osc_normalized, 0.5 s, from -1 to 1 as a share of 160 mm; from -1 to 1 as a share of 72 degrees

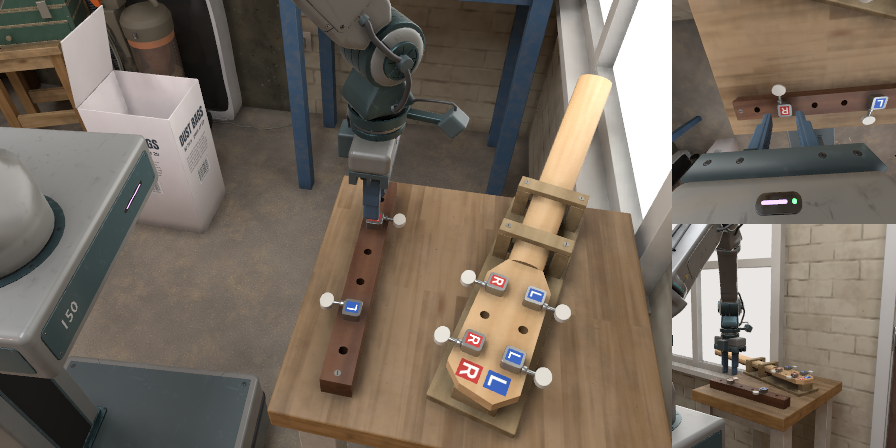R 512 138 77, -1 0 -100, -10 -99 0, 34. Camera 541 -380 588, -11 67 -73, 99 13 -3

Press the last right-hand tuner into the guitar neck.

[-0.002, -0.009, -0.193, 0.000, 0.000, 0.000, 0.39]
